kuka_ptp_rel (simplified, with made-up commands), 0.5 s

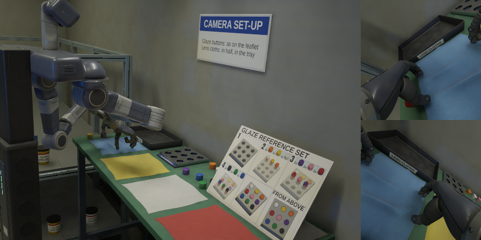R joints 1 66 -99 95 27 -93 111, 427 65 31, 4 7 -100, 98 -21 3, 60, tips 15 8 125, 24 83 125, 6 83 125, -10 40 66, -21 39 60. L joints 5 12 19 106 21 -86 -30, 470 263 32, 1 -9 -100, -98 20 -3, 61, tips 15 -8 125, 23 -84 125, 6 -84 125, -10 -40 66, -21 -39 60. Torso joints 607. Base. Camera -525 -1304 627, 67 69 -26, 73 -68 6

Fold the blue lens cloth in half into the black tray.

R: PTP_REL {A1 0.01, A2 -1.58, A3 -1.22, A4 -1.52, A5 -1.61, A6 1.62, A7 0.43}
R: GRIP(58.6)
R: SET_thumb({thumb_x 0.1, thumb_y -1.0, thumb_z 0.1})
R: SET_index({index_x 0.2, index_y 2.2, index_z 0.0})
R: SET_middle({middle_x -0.1, middle_y 1.9, middle_z 0.7})
R: SET_ring({ring_x 0.1, ring_y 0.2, ring_z 1.1})
R: SET_little({little_x -0.5, little_y 0.0, little_z 0.1})
L: PTP_REL {A1 -0.17, A2 -1.60, A3 -0.03, A4 -1.60, A5 0.50, A6 3.02, A7 -0.85}
L: GRIP(57.2)
L: SET_thumb({thumb_x 0.1, thumb_y -3.1, thumb_z -0.4})
L: SET_index({index_x 0.2, index_y 0.0, index_z 0.0})
L: SET_middle({middle_x -0.1, middle_y -0.4, middle_z 0.2})
L: SET_ring({ring_x 0.0, ring_y 0.1, ring_z -1.1})
L: SET_little({little_x -0.4, little_y -0.7, little_z 0.4})
